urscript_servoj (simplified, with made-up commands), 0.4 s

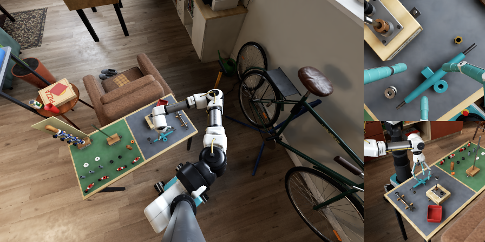R joints 71 51 -92 113 -120 75 56, 453 -168 82, 19 -2 -98, -96 -18 -19, 72, tips 0 -43 199, 37 21 199, -37 21 199. Torso joints 403. Camera 35 -47 1166, 33 -26 -91, -63 -78 0
servoj([1.2320, 0.8979, -1.6013, 1.9741, -2.0929, 1.3151, 0.9718])
rq_move(150)
set_thumb([0.000, -0.043, 0.199])
set_index([0.037, 0.021, 0.199])
set_middle([-0.037, 0.021, 0.199])
set_torso([0.403])

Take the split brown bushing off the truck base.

servoj([1.3755, 0.7723, -1.5918, 1.5454, -1.7394, 1.3856, -0.0540])
set_index([0.036, 0.021, 0.199])
